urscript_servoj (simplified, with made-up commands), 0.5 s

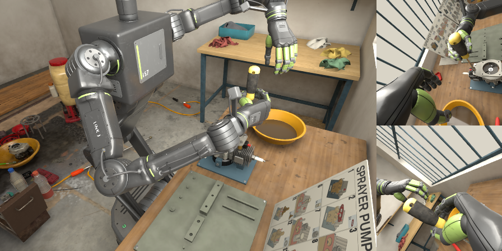R joints 39 30 -35 100 110 -50 36, 453 15 1110, -48 88 -5, 88 47 -4, 20, tips 16 30 124, 25 64 125, 7 65 125, -10 43 56, -22 42 51. L joints 111 54 -92 105 105 -65 2, 476 164 1150, 0 0 -100, -64 77 1, 59, tips 15 -11 125, 21 -85 126, 4 -84 125, -12 -84 122, -27 -86 109. Torso joints 452. Base. Camera 604 -639 1476, -40 70 -60, 87 48 -2
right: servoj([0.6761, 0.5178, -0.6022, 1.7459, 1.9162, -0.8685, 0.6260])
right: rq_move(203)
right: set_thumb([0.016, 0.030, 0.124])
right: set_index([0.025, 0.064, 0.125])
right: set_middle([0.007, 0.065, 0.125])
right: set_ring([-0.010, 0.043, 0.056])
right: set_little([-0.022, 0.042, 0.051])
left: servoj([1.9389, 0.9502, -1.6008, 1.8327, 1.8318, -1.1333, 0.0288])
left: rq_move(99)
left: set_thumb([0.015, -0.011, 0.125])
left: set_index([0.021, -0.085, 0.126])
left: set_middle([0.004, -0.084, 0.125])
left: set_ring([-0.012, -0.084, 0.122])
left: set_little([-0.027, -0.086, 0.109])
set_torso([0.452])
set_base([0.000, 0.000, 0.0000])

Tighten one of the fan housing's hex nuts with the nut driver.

right: servoj([0.6744, 0.5180, -0.6022, 1.7463, 1.9161, -0.8681, 0.6240])
right: rq_move(242)
right: set_thumb([0.020, 0.057, 0.114])
right: set_index([0.022, 0.050, 0.120])
right: set_middle([0.006, 0.052, 0.120])
right: set_ring([-0.011, 0.042, 0.056])
right: set_little([-0.021, 0.041, 0.052])
left: servoj([2.0809, 0.6679, -1.6089, 1.8319, 1.7532, -1.1522, 0.4727])
left: rq_move(102)
left: set_thumb([0.015, -0.010, 0.125])
left: set_index([0.021, -0.083, 0.126])
left: set_middle([0.004, -0.083, 0.125])
left: set_little([-0.028, -0.086, 0.109])
set_torso([0.454])
set_base([0.000, 0.000, -0.0002])
